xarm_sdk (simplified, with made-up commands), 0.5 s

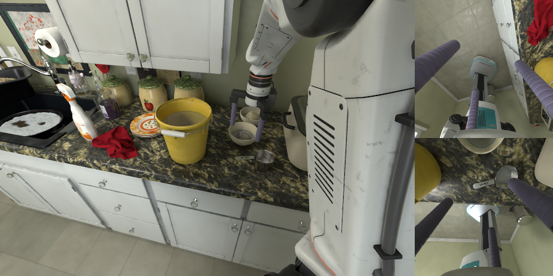R 470 -439 210, 0 0 -100, 10 -100 0, 116. L 689 249 366, 0 0 -100, 57 -82 0, 116. Camera 127 -45 571, 65 -41 -64, -53 -85 0
right.set_servo_cartesian([470.4, -439.0, 210.1, -179.9, 0.2, 5.6])
right.set_gripper_position(850)
left.set_servo_cartesian([688.8, 249.3, 366.0, 179.9, 0.2, 35.0])
left.set_gripper_position(850)

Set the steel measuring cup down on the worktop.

right.set_servo_cartesian([471.1, -440.0, 218.2, -179.7, 0.5, 5.6])
left.set_servo_cartesian([689.6, 248.9, 365.5, 179.9, 0.2, 35.0])
